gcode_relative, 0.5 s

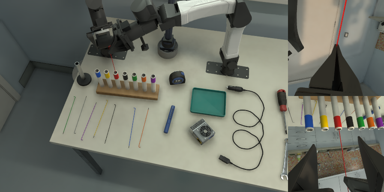R 184 -230 204, 61 36 -70, -50 86 0, 75. L 264 -175 281, 45 -84 -31, 88 48 0, 1. Camera 823 112 1031, -46 -15 -87, -22 97 -5

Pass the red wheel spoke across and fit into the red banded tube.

T2 G91 G1 X0.2 Y1.9 Z-75.9 A-0.3 B-0.1 C0.0 S0.0
